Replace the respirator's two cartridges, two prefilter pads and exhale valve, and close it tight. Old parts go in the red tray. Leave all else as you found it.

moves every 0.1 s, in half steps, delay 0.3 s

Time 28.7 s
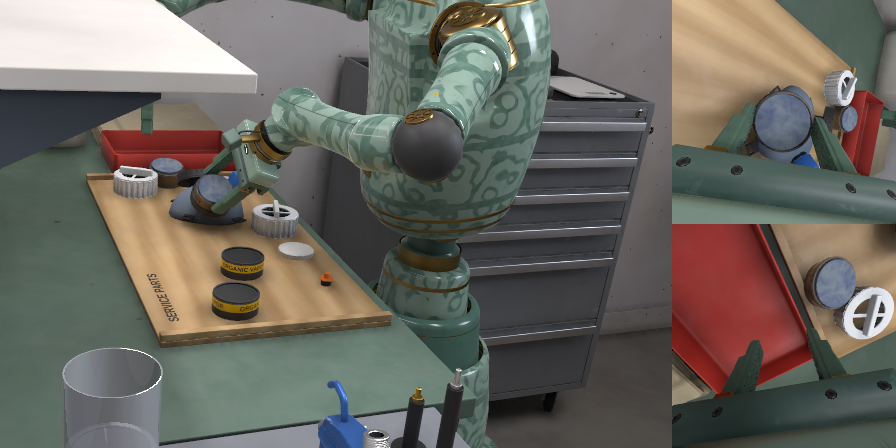C521 R420616668506599489517489402052e457543731 L462620599439574530468442575064e538570525

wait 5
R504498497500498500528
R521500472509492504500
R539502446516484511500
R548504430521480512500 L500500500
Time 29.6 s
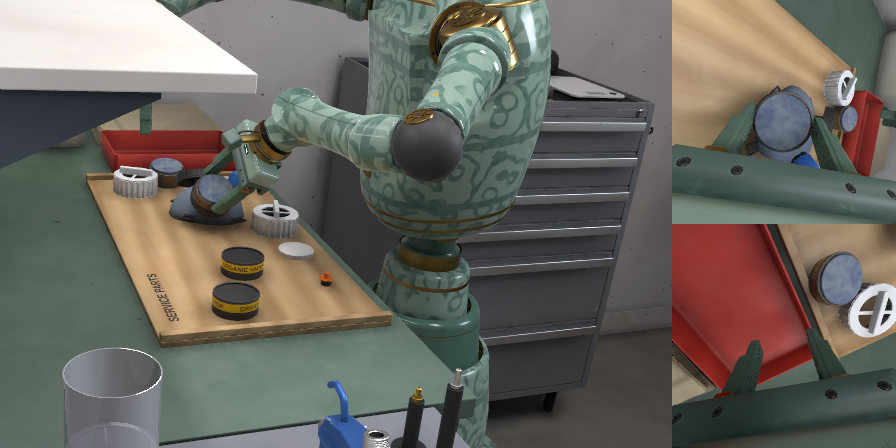C521 R419616668506599490517489402052e457543730 L462620599439574530468442575064e538570525

R550504430523478512500
R550502430522478510500
R545500435520480509500
R529502460513488506500
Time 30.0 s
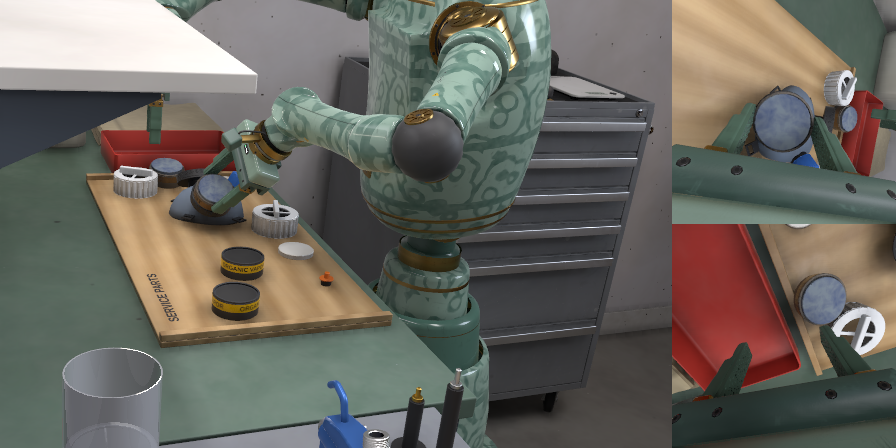C521 R427617657499600502529502404080e455540716 L462620600439574530468442575064e538570525

R512500486
hold
hold
hold
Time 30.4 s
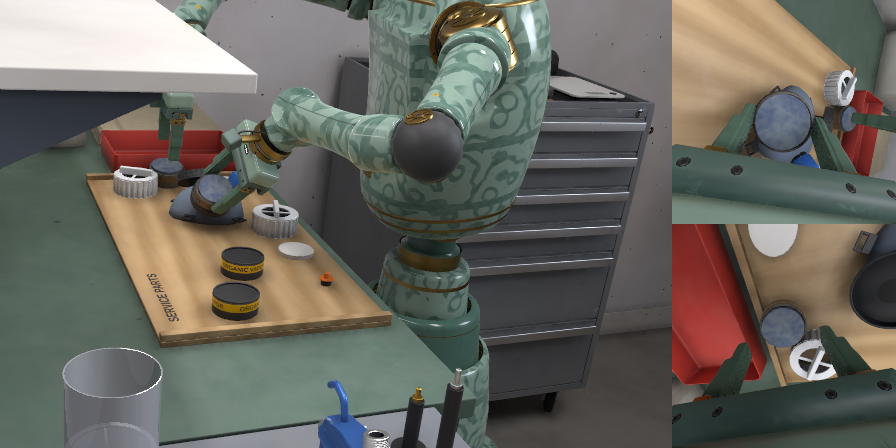C521 R435618646493599514539516409080e456538704 L462620599439573531468442575064e538570525

R497528507500500498500
R494556513501498496500
R496564513
R498550509
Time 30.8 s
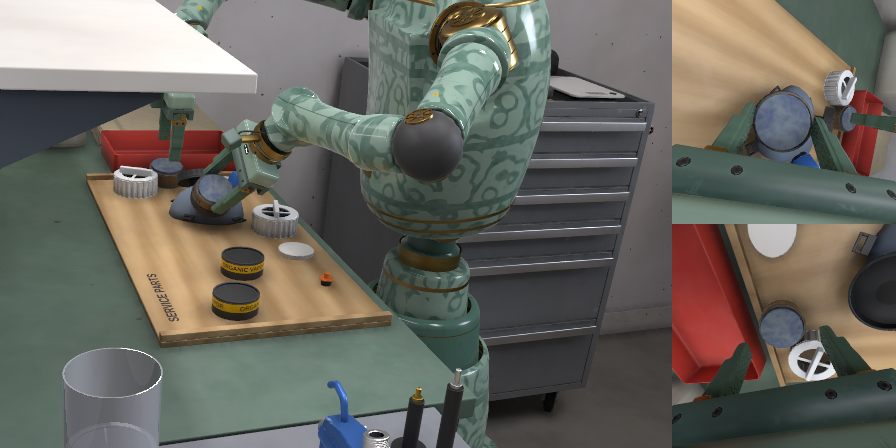C521 R435619646493599514539515409080e456539704 L462620600439573531468442575064e538570525

R499530504
R498514502
hold
hold
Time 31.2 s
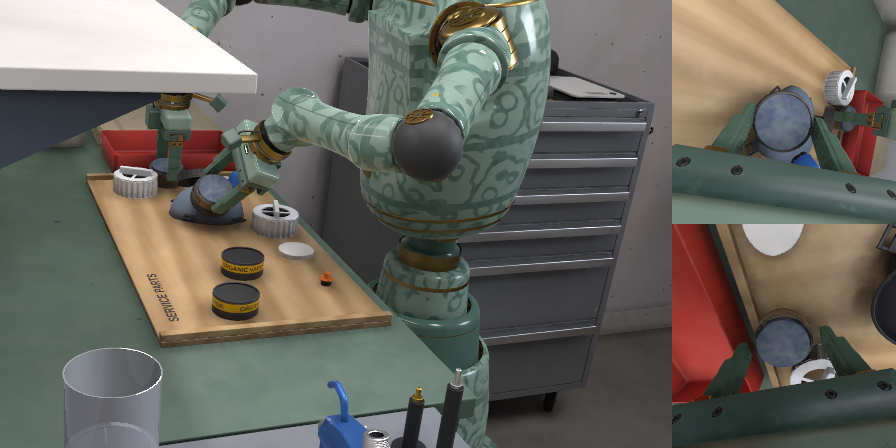C521 R434630648495599514540515410080e455546704 L462620600439573531468442575064e538570525

R502500500500500500472
hold
hold
hold
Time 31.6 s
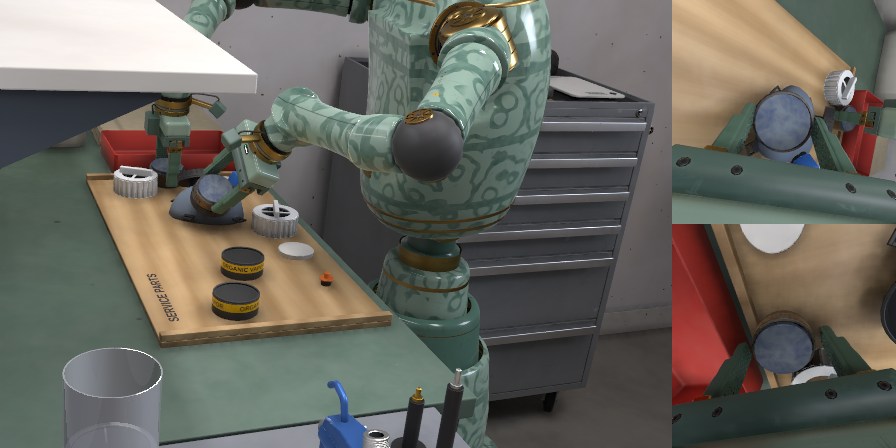C521 R434631648495599514540515410080e455546703 L462620600439574531468442575064e538570525

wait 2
R503462504
R500426510498502500500
R474426537494510499500
R447450567489520498500
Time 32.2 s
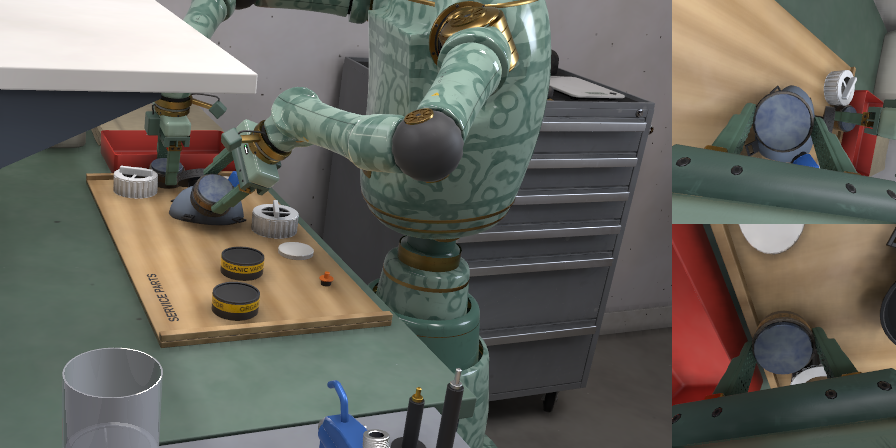C521 R434630648495599514540515410064e455544704 L462620600440574531468442575064e538570525

R430476584487524496500
R425492589487524496500
R427500589487524496500
R432500584487524496500
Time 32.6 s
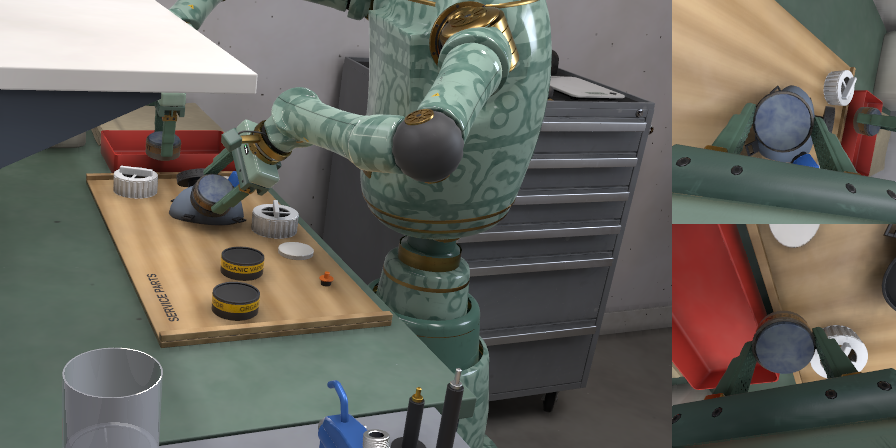C521 R427617658497600509531510406064e455538718 L462620600440574531468442575064e538570525

R457500553
R483498519498506500500
R500498500
hold
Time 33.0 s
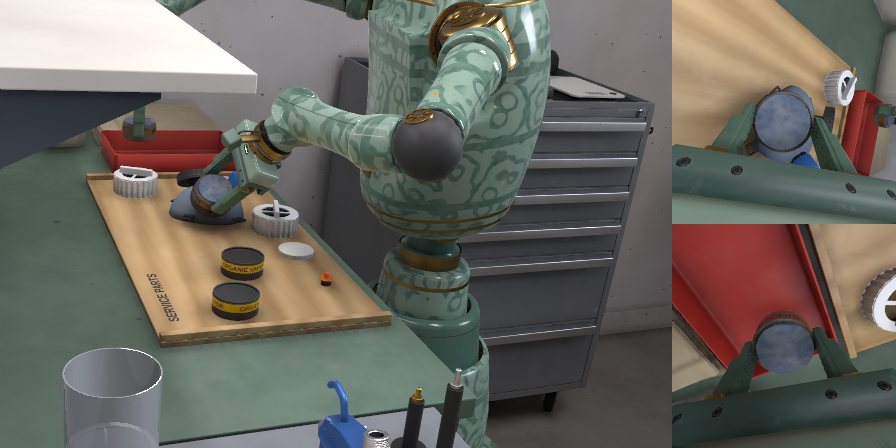C521 R412617675501600500515499401064e456541729 L462620600440574531468442575064e538570525

hold
hold
R502518498
R503540495
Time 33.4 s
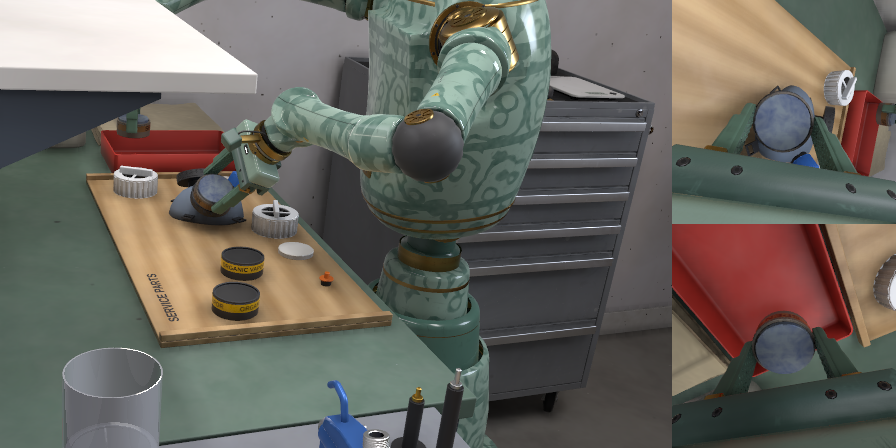C521 R411617676500600500514499401064e456541729 L462620600439574530468442575064e538570525

R504556497
R502558498
R502548500
R500534500
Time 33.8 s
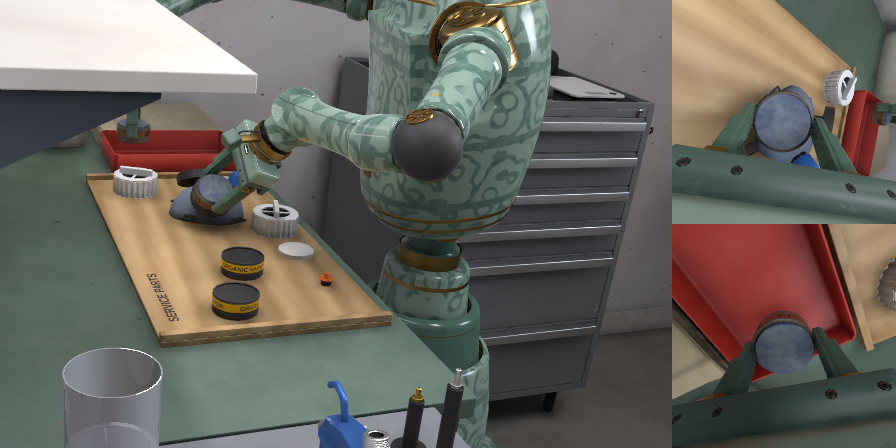C521 R412623675501600500514500401064e456545727 L462620600440574531468442575064e538570525

R500518500
R502508500500498500516
R502502500
hold
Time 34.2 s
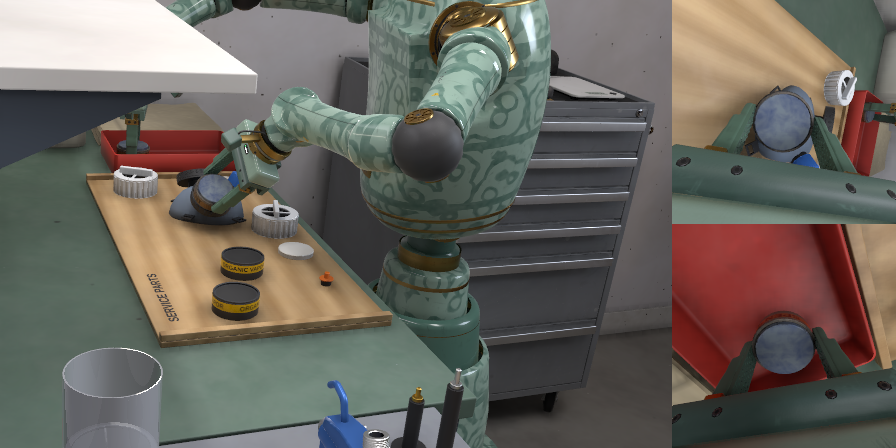C521 R412632675501600500514499401064e456550726 L462620600439574531468442575064e538570525

hold
hold
hold
R500450500
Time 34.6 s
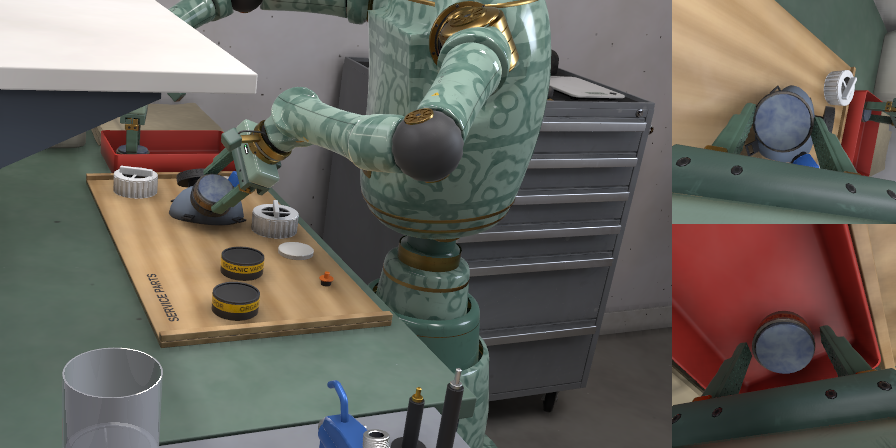C521 R412633675501600500515499401080e456551726 L462620600439574531468442575064e538570525

R503408495498500500506
R526408467489498496500
R553442435478494490500
R568468416471492487500
R573482411467490488500
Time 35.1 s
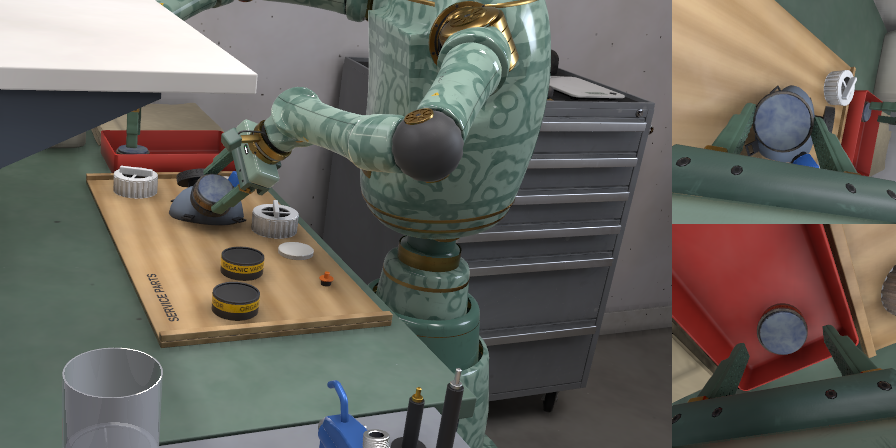C521 R414619673501600496516496401086e456543729 L462620600439574530468442575064e538570525

R575492409467490488500
R575496409467492488500
R574498407467492488500
R574498407466492490500
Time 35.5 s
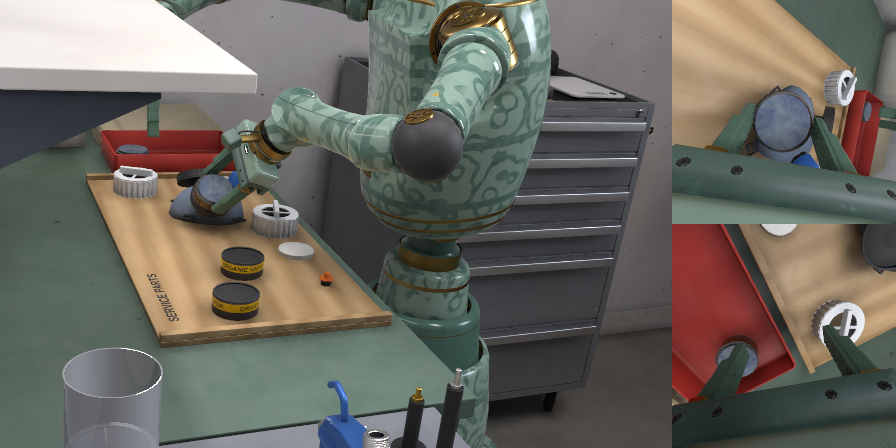C521 R428615655510596476521474406086e456545730 L462620600439574531468442575064e538570525

R574496407466492490500
R570496416468492490500
R545496447480494493500
R518498478491498498500
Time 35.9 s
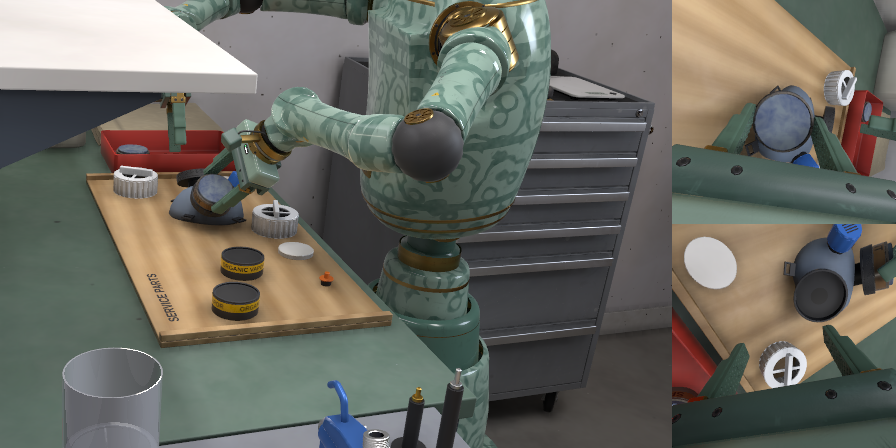C521 R443614636519587455524452416086e456554728 L462620600439574531468442575064e538570525

hold
hold
R508522486498500500500
R515544473498500498500
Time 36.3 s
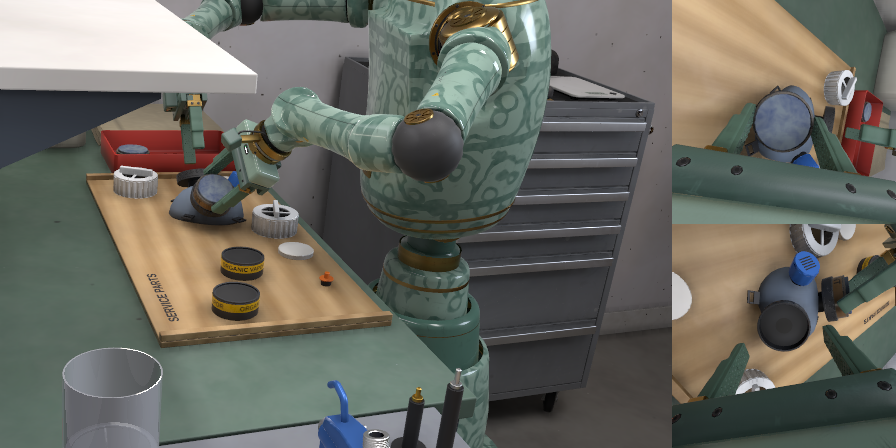C521 R449614629523582448524444421086e456557726 L462620600439574531468442575064e538570525

R517548470498500498500
R512534477
R506518489
R503508495
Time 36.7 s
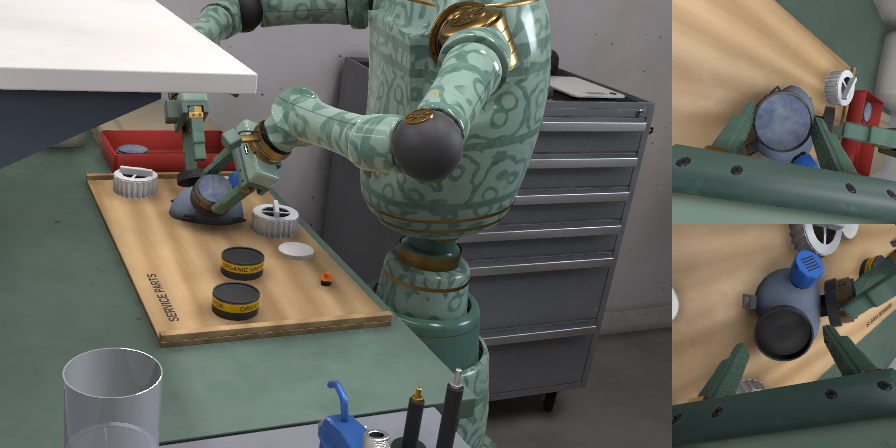C521 R451621624524582447524442422086e457562722 L462620600439573531468442575064e538570525

hold
hold
R500498502500500500472
hold
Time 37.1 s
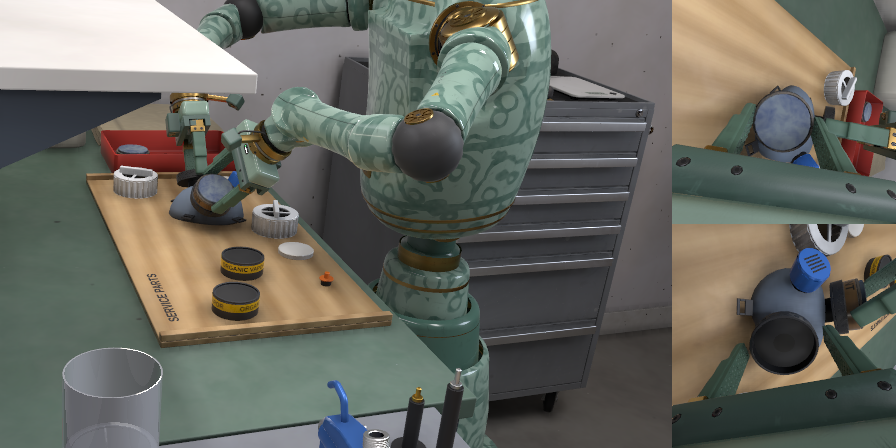C521 R452623623523581447524442422086e457564721 L462620600439574531468442575064e538570525

R500500500
hold
hold
hold
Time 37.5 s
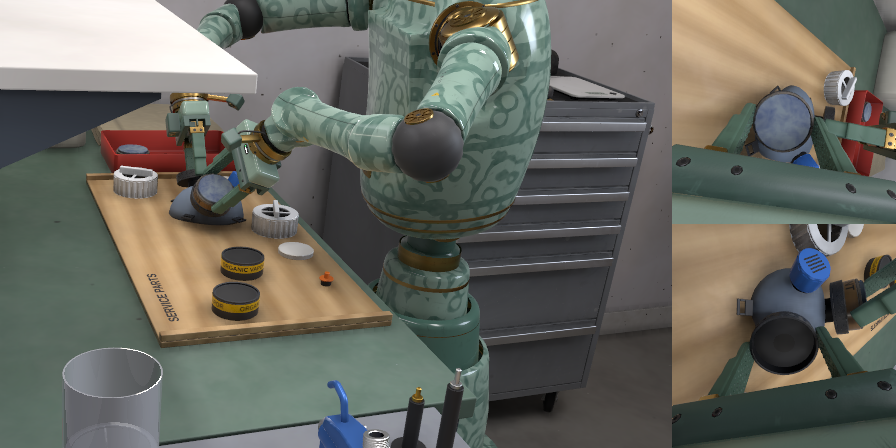C521 R452623623523581447524442422071e457564721 L462620600439573531468442575064e538570525

L503492495
L504484491
L506478489
L508476486
L508476486
L506478487
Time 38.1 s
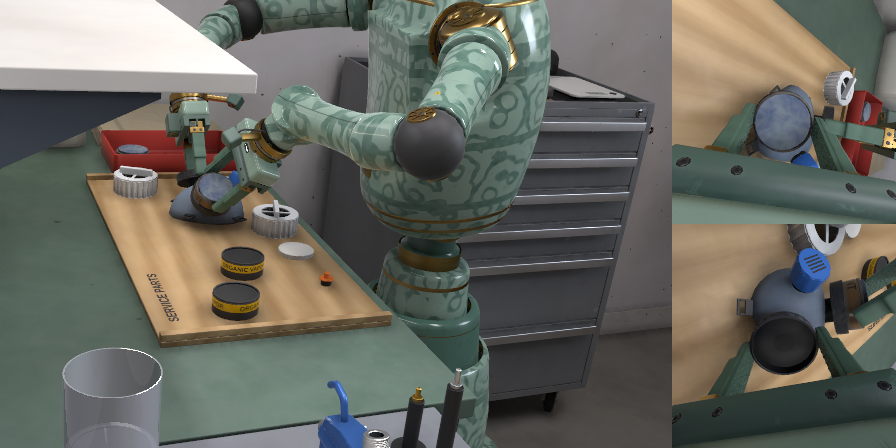C521 R452623622524580446523441423071e457564721 L462618598440574531468442575064e539568524

L508474486
L509470484
L506478487
hold
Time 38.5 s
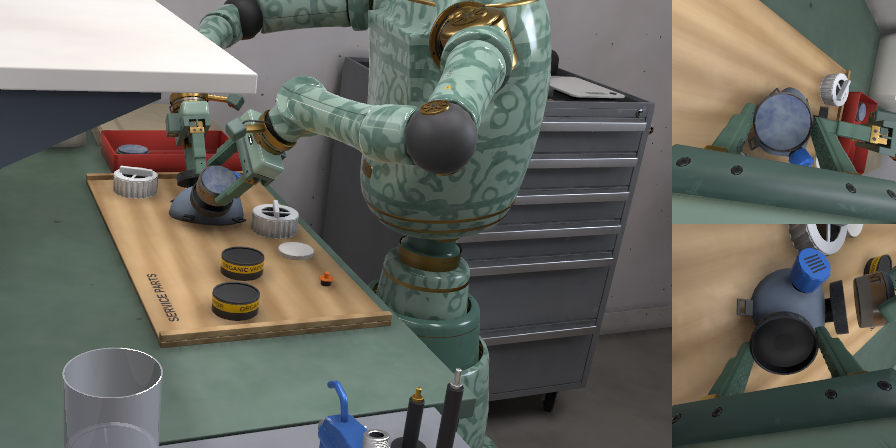C521 R452623623524581447523442422071e457564721 L464614595440574531468442575064e542565522

hold
hold
R500500502500500502515
hold
hold
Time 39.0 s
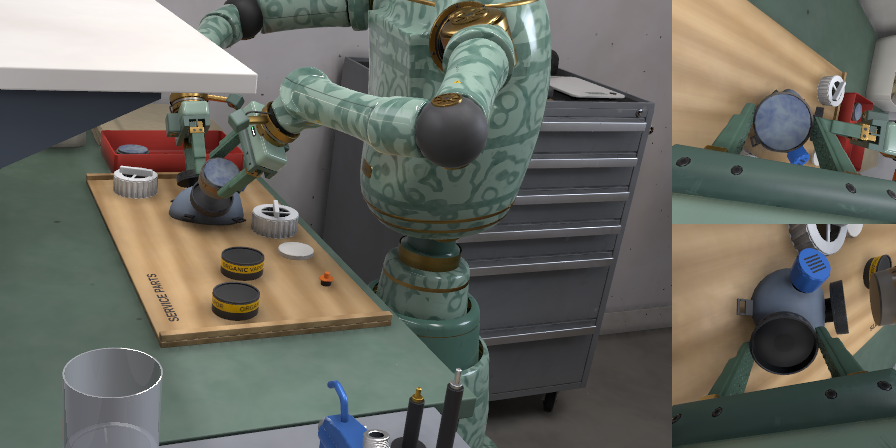C521 R452623623524581447523442422071e457564721 L465611593439574530468442575064e544563521

hold
hold
hold
R500494502 L499494508498502500500
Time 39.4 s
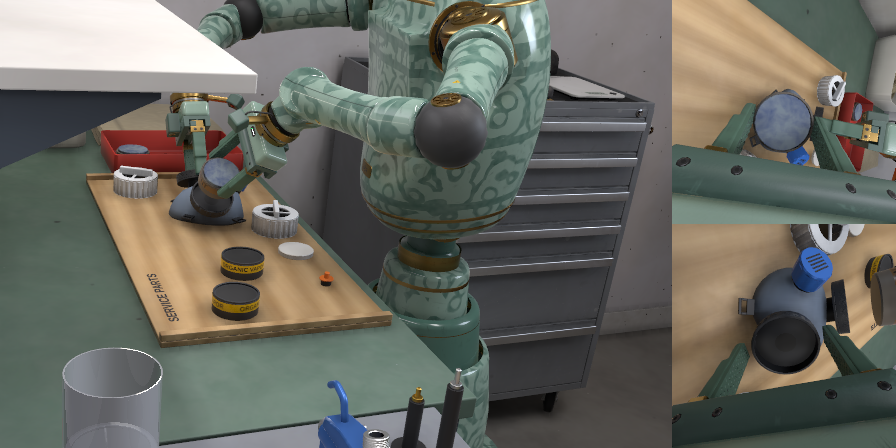C521 R452623623523582447524442422086e457564721 L464611594440574530468442575064e544563521

R493474516 L489472541488518502500
R488454537502502500500 L478450577476538502500e407482525
R493458574510506500500 L470448603470548502500e376472543
R501474606520510500500 L467458610470550503500e374470558
R508484619525514502500 L468474612474550505500e383476570
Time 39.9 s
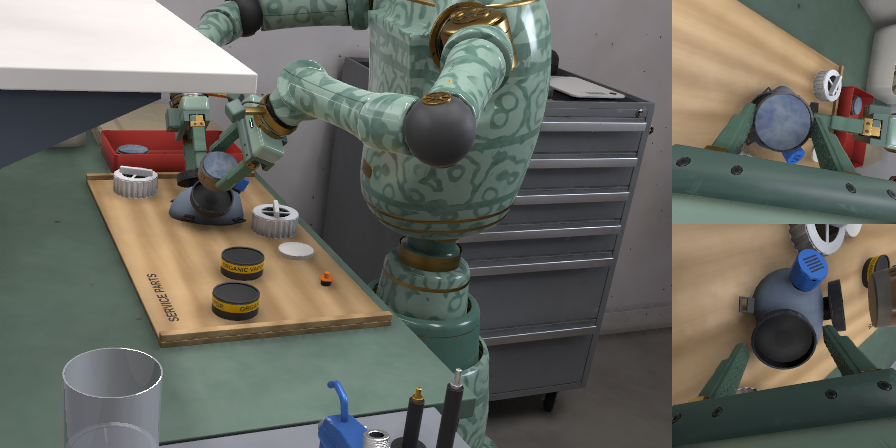C521 R451619626523582447524443421086e457561724 L462606601443576532479449583064e534562524

R508486621527516501500 L468488614474550505500e389474580
R508488621525514502500 L468496614476550504500
R508486623525514502500 L466498614476550504500
R510484622525516504500 L468498614479552506500
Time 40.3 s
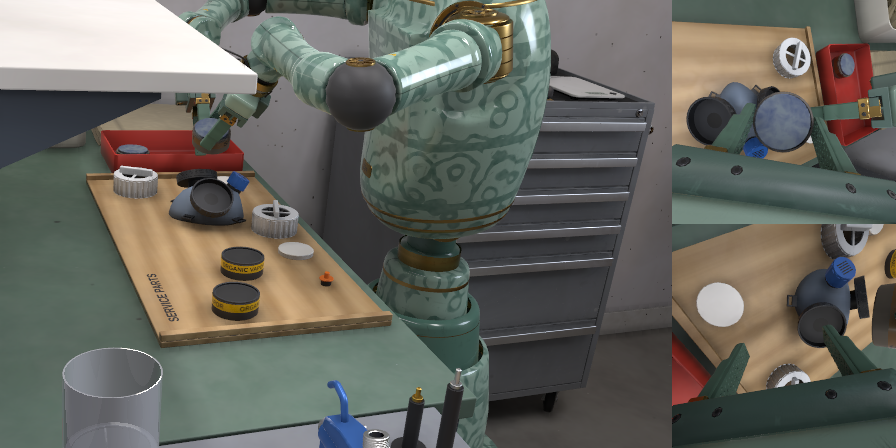C521 R451614649517589459516456412086e460551741 L455601624453581535513467594064e509556538

R508484621527516505500 L468500614483552507500
R508484623527516505500 L468504614483554505500
R508486623525516504500 L468512612483554505500
R508486623525516505500 L469530607485554507500
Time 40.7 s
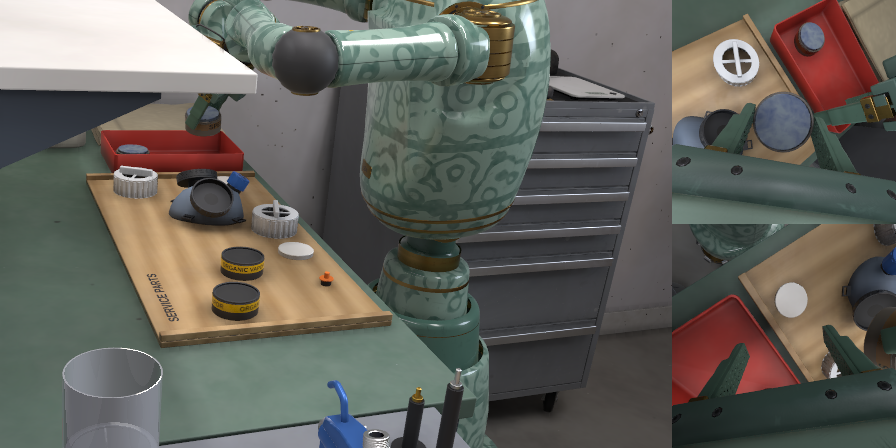C521 R453611674510596473507472404086e468544757 L448601648464586537549483586064e492551559

R508484623526518507500 L471550599487556508500
R508482621524518508500 L474566588489556508500
R509484612521516506500 L477572575491550508500
R506490574515510503500 L484550548495530505500
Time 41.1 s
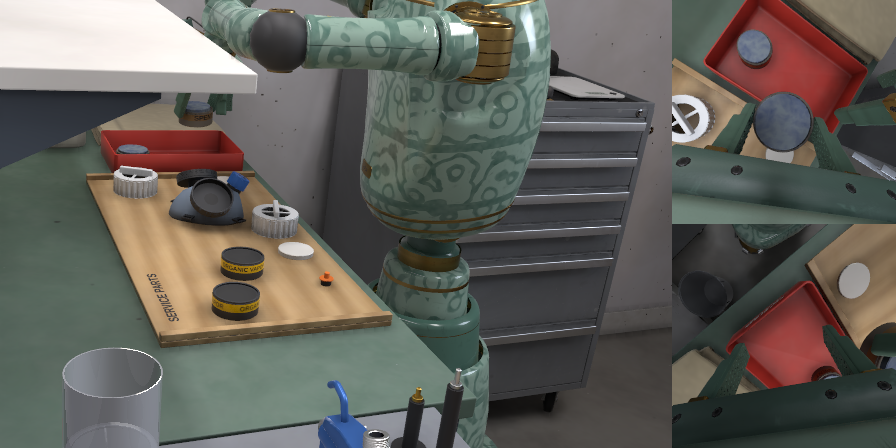C521 R454608700504599489495489401086e480541771 L442607671476589539579495561064e484551583

L493520516498512502500
hold
R502500498
R502500502502500500500 L502498500
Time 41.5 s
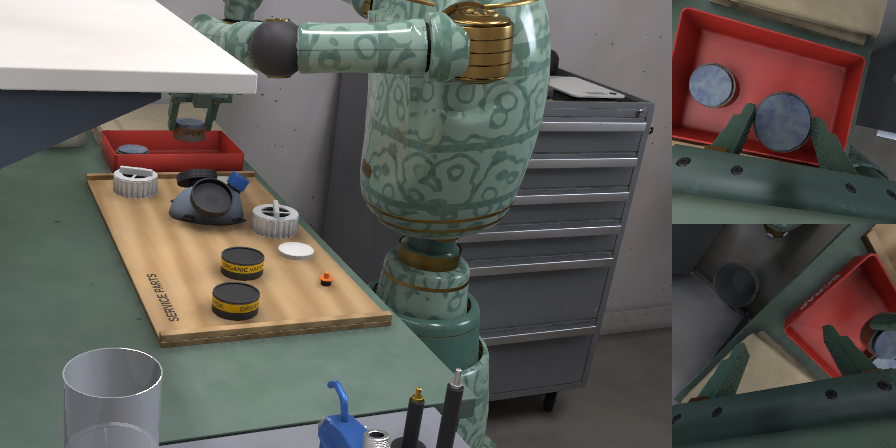C521 R456606715500600498488498401086e490541779 L439617682483590540592500539064e483557597

hold
L505510503
L507528507
R500500500 L508546509
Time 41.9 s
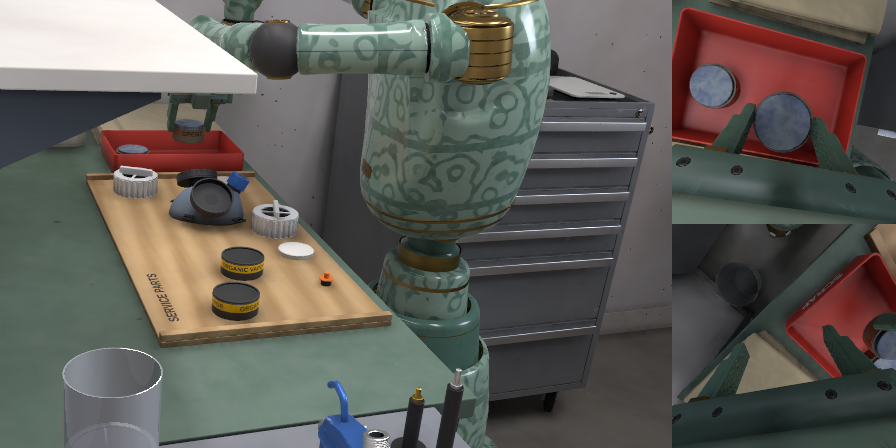C521 R456606715500600500488500401086e490541779 L439617682483590540592500539064e483557597

L505558505500500502500
L502556500
L502542498
L502526498
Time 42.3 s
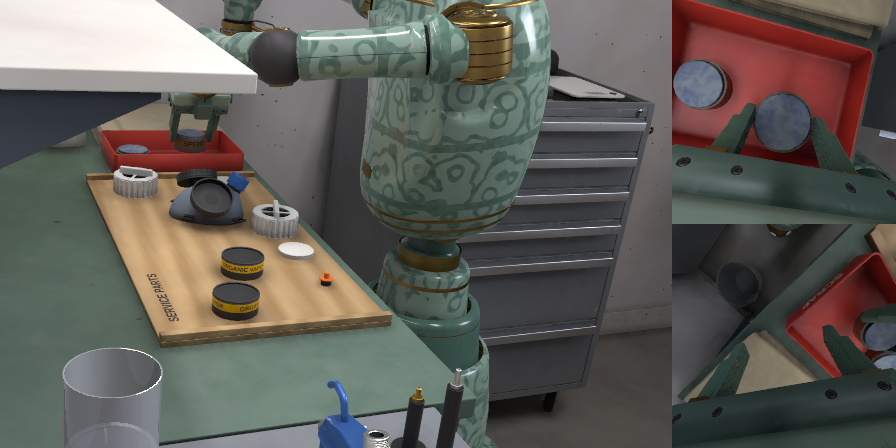C521 R456606715500600500488500401086e489541779 L440626683483590540592500540064e484562599

L502512500
L500504500500500500516
hold
hold
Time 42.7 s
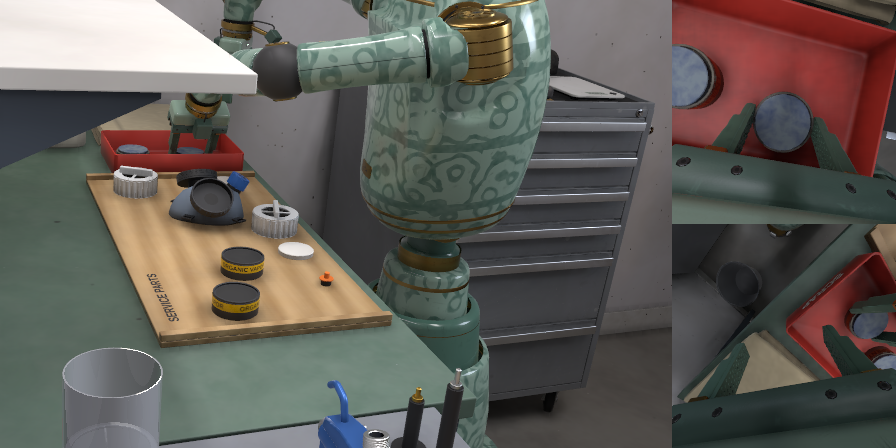C521 R456606715500600500488500401086e489541779 L440633683482590540592500540064e485566600

hold
hold
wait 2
L502450502
L505406493
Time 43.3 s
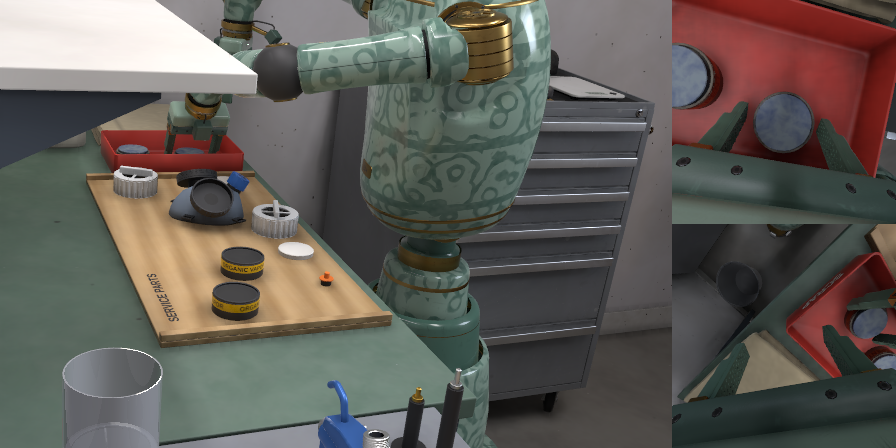C521 R456606715500600500488500401086e489541779 L440633683482590540592500540080e485566600

L516408454496500499500
L528434411491500496503
L536454388489500494500
L539462381488500492500
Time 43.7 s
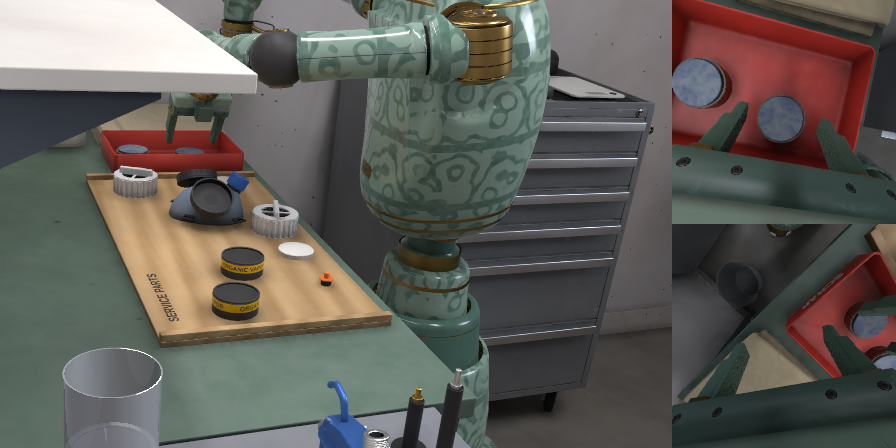C521 R456606715500600500488500401086e489541779 L441619680482590539592501540080e483557594

L541476381488500492500
L540486377489500494500
L540496375487500494500
L542500374486500492500
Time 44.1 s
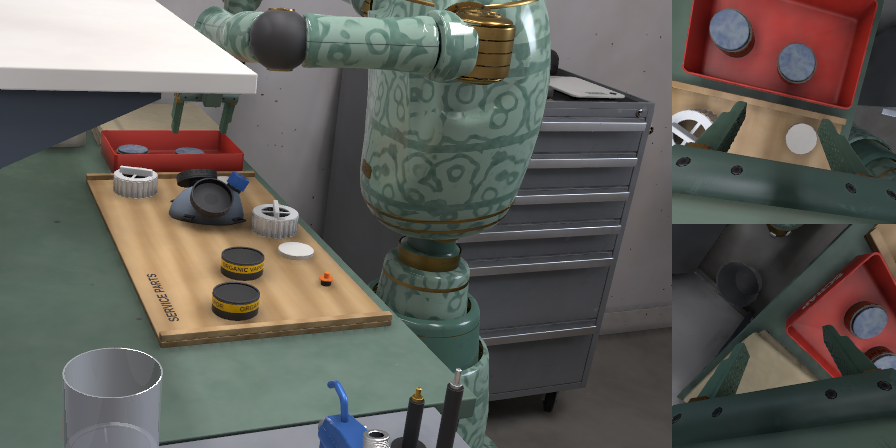C521 R456606715500600500488500401086e489541779 L449611656486594532592501540083e486548573

L542502374486500492500
L542502374488500492500
L540502375489500494500
L542502374487500494500
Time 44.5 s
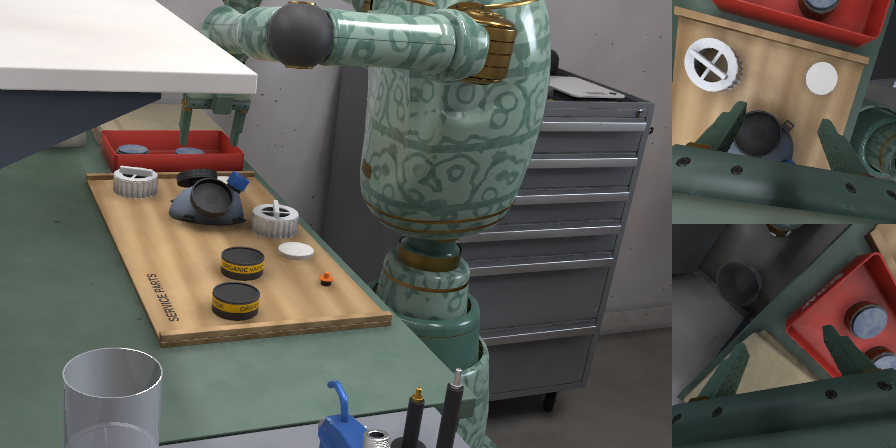C521 R456606715500600500488500401086e489541779 L457611630489596524592501540083e495543554

L542500374486500492500
L542502374486500492500
L542504376488500492500
L542508374487500494500
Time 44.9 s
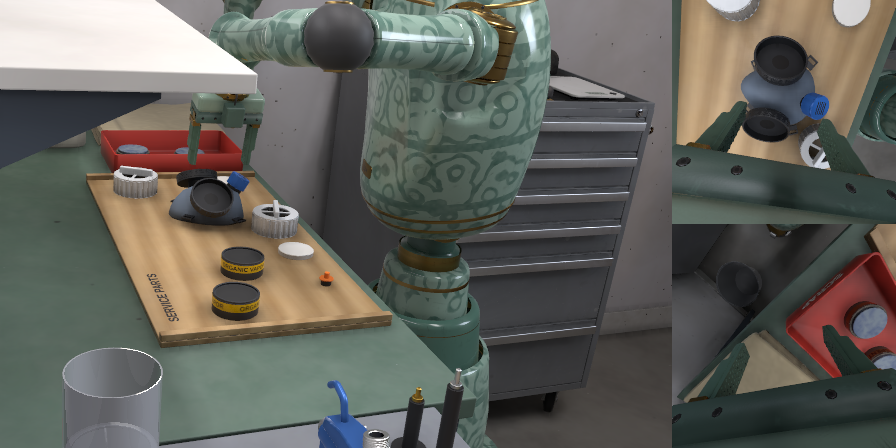C521 R456606715500600500488500401086e489541779 L465611604492598516592501539083e509540538

L542516374487500494500
L542524376487500494500
L541532379486498492500
L538536387489498494500e559506479
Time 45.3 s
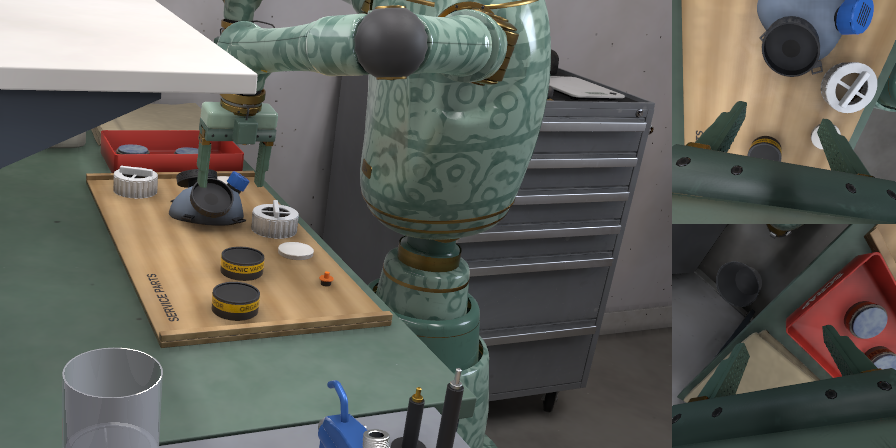C521 R456606715500600500488500401086e489541779 L473612579496600508592501539083e526539526

L525524428493500495500
L511510470
L503502495
hold
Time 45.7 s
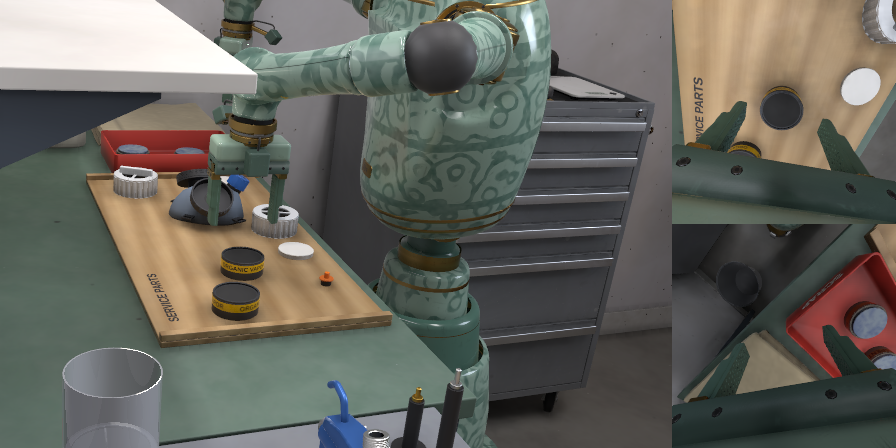C521 R456606715500600500488500401086e489541778 L480619558499600501592500540083e539540521

hold
hold
hold
hold
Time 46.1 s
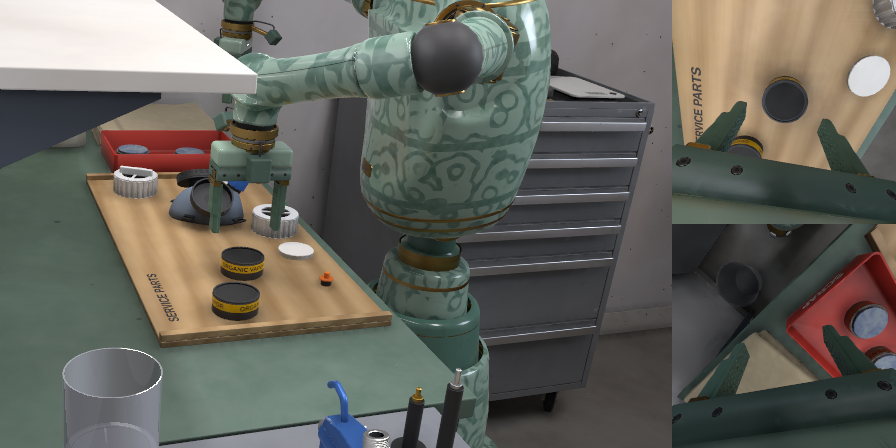C521 R456606715500600500488500401086e489541778 L480619557500600501592500539083e539540521

L502498500
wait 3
L500530502498500500500
L501560504
L500568502
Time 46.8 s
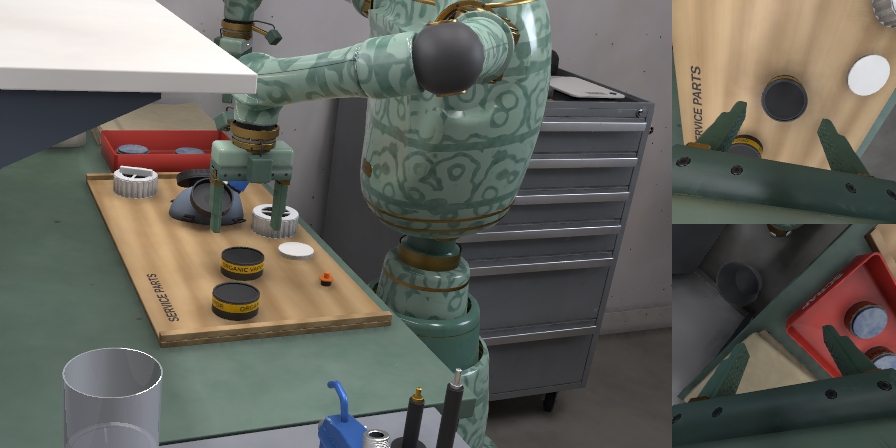C521 R456606715500600500488500401086e489541778 L480619557500600501592500539083e539540521

L500554500
L500530500
L500512500
hold
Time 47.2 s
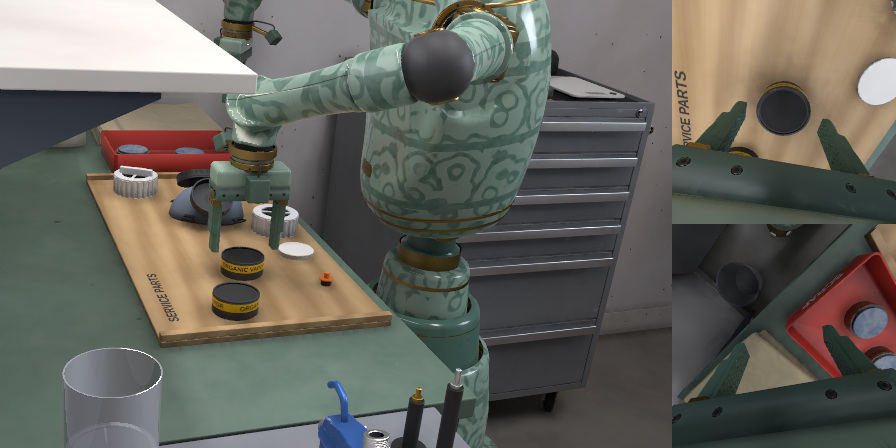C521 R455606715500600500488500401086e489541778 L480630558500600500592500539083e535545522

hold
L500500500500500500468
hold
hold
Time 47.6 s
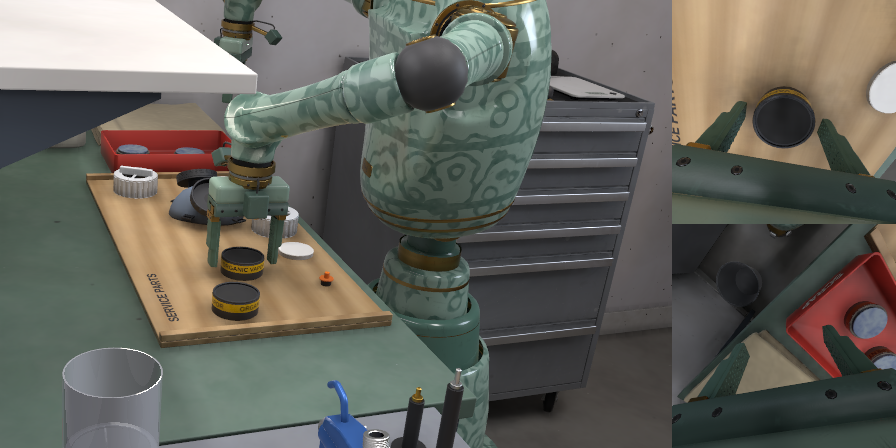C521 R456606715500600500488500401086e489541778 L480633558500600500592500539083e535546522

hold
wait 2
L502470502
L499440506498502500500
L489414528491518496500
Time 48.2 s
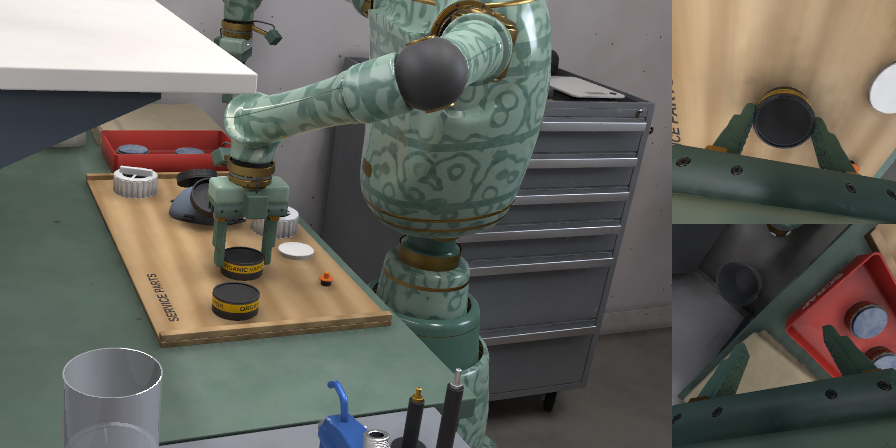C521 R456606715500600500488500401086e489541778 L480633558500600500592500539063e535546522

L480404555484534489500
L469406577479544486500
L464422590479546484500e393428571
L459448599481546483500
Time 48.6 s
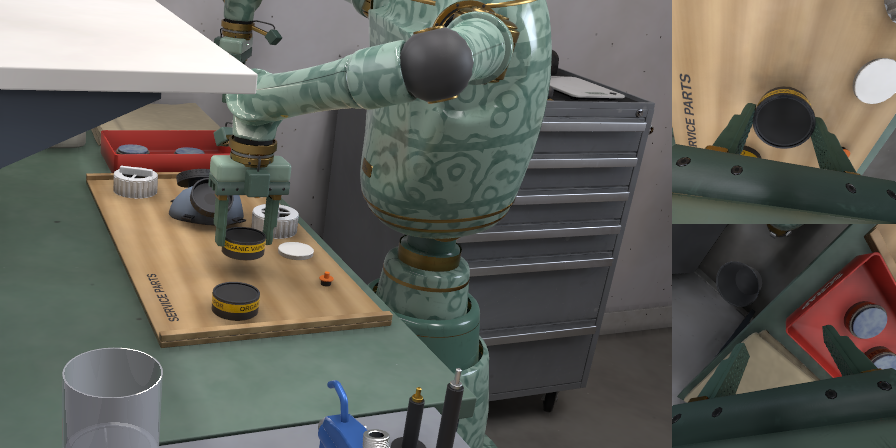C521 R456606715500600500488500401086e489541778 L479620561501600496595500531063e530538525

L457470608482544481500
L454486614484542481500
L454496616486542478500
L454498616486542478500
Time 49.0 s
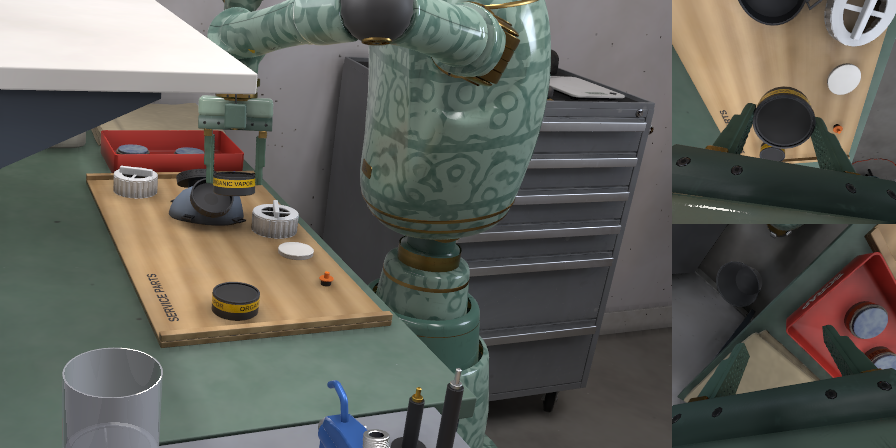C521 R456606715500600500488500401086e489541778 L469605583510597477599489496063e507526543

L454498614485540476500
L454506614487540476500
L454516612487540474500
L456528604487540474500e478560665
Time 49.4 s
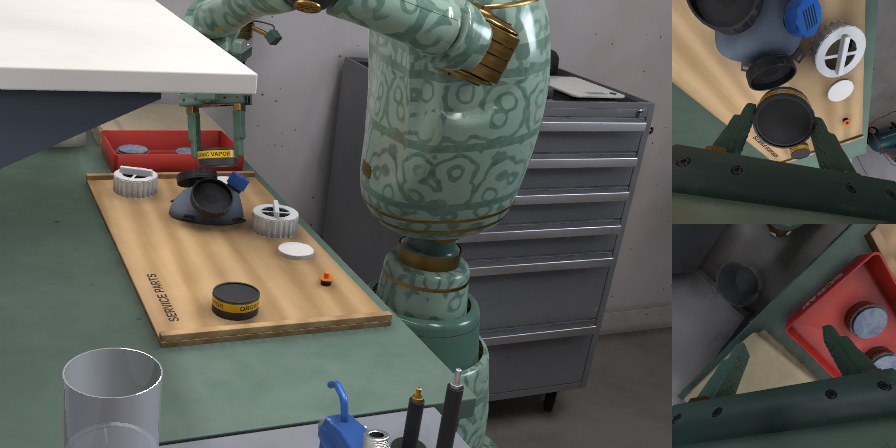C521 R455606715500600500488500401086e489541778 L461605604516592464592473472063e489525574

L461536595489536476500e494588645
L475528562495524485500
L490514524497510494500
L498502500
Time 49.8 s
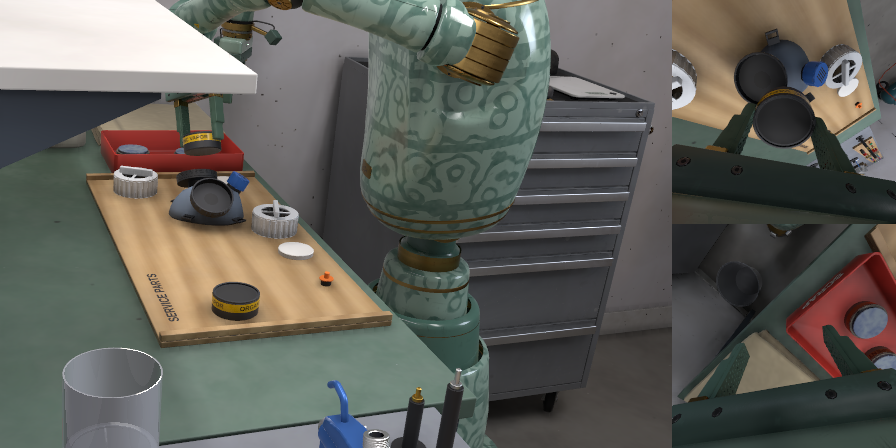C521 R455606715500600500488500401086e489541778 L451609627522584450574452452063e484537608

L501500496500500500500
hold
L500500498
L505518483e494516477
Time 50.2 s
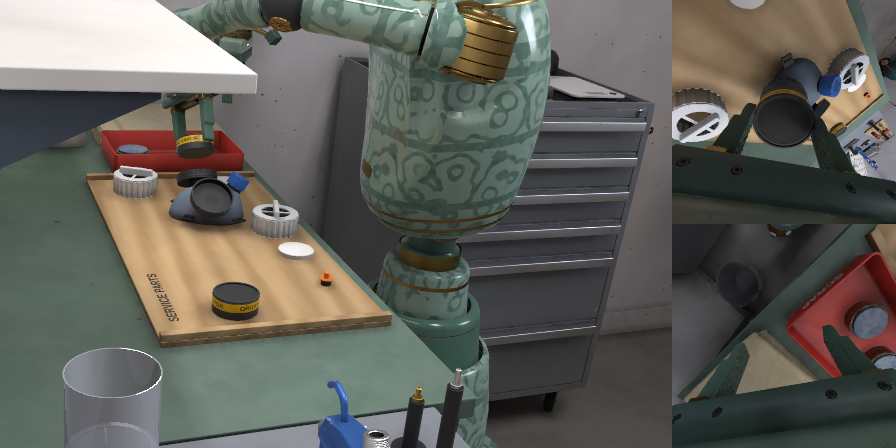C521 R456606715500600500488500401086e489541778 L449612632522582447568448448063e485540613

L510542466e490530457
L510544464
L508530476
L506516489
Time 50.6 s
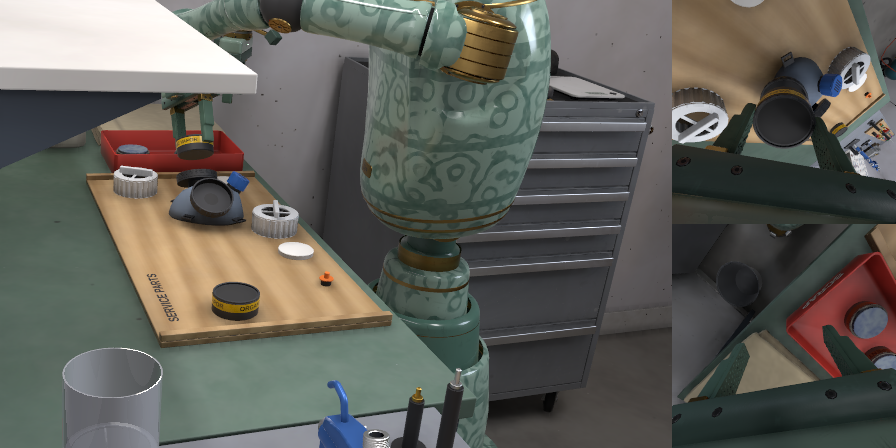C521 R456606715500600500488500401086e489541779 L450614630522582447568448448063e484543609

L505510493
L503508493500498498500
hold
hold
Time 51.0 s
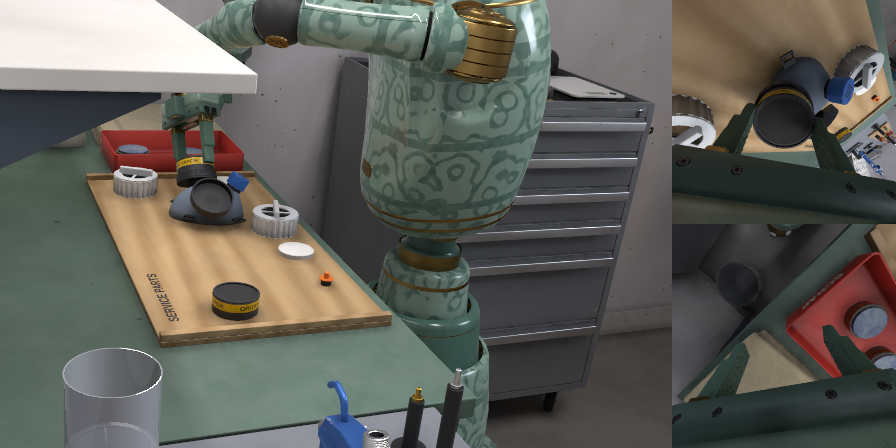C521 R456606715500600500488500401086e489541779 L451620626522582447568448448063e483546605

L504510491
L505518485
L507524482
L507524482
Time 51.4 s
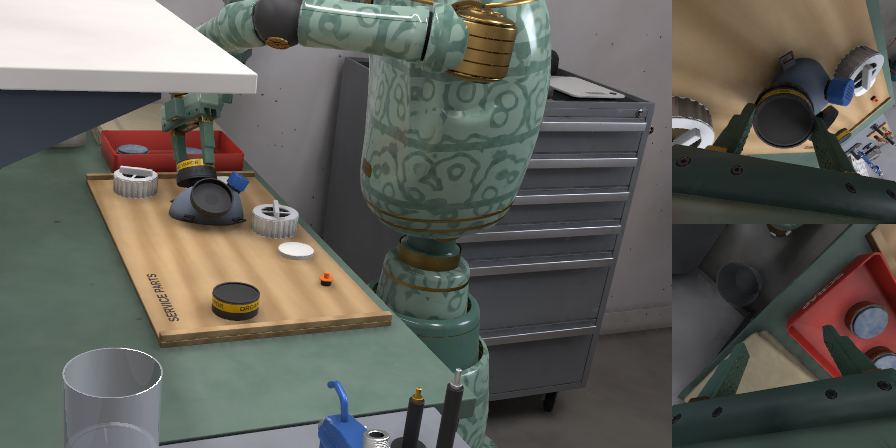C521 R456606715500600500488500401086e489541778 L451620626523582447568448448063e483546605

L507522482
hold
hold
hold
